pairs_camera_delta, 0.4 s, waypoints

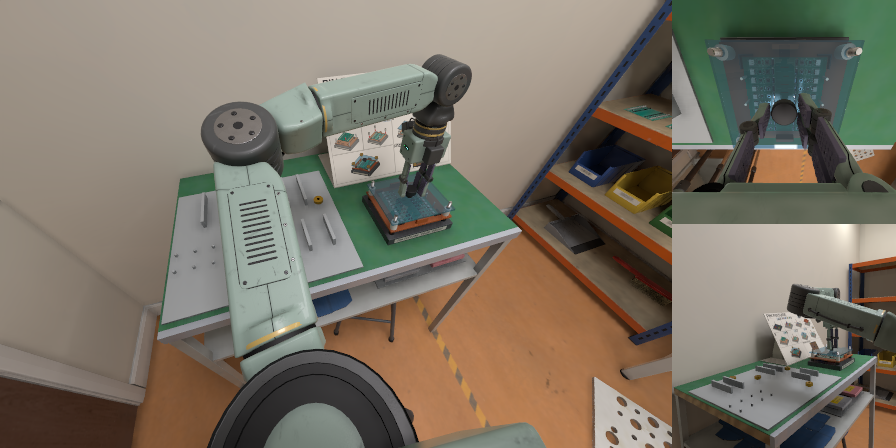R 189 -91 628, 0 67 74, 95 -22 21, 35. Base. Camera 504, 0 -67 -74

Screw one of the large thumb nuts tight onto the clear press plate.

position x=+0 y=-6 z=-7 rotation rx=+0.0 ry=+0.1 rz=-0.1 grip=+3
